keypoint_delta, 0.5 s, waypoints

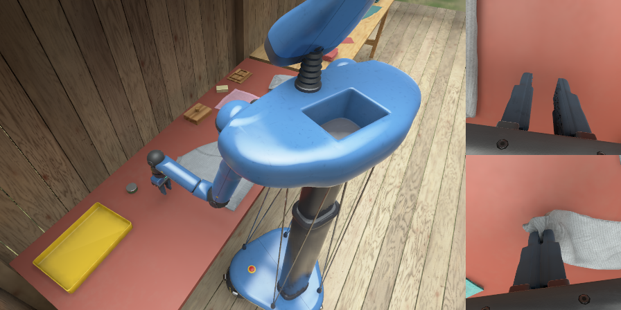R 59 1154 1225, -13 99 6, -79 -6 -62, 3. L -364 1163 876, 0 100 0, -54 0 -84, 27. Base. Camera 2055, -2 73 69, 100 3 0

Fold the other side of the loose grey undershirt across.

R486463443476498503490498503 L500500500 B500500500
